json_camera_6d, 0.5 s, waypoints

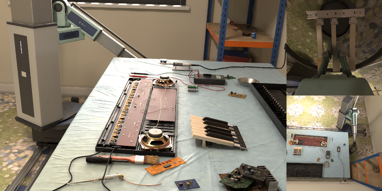R 68 69 2595, -5 95 31, 75 24 -61, 12. Base. Camera 1228, 2 -94 -34
{"arm": {"position": [0.068, 0.069, 2.595], "rotation": [0.654, -0.203, 0.728, 0.754, 0.244, -0.610], "gripper": 0.012}, "base": [0.000, 0.000, 0.000]}

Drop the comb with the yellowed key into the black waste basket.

{"arm": {"position": [0.068, 0.078, 2.598], "rotation": [0.655, -0.211, 0.726, 0.754, 0.237, -0.612], "gripper": 0.034}, "base": [0.000, 0.000, 0.001]}
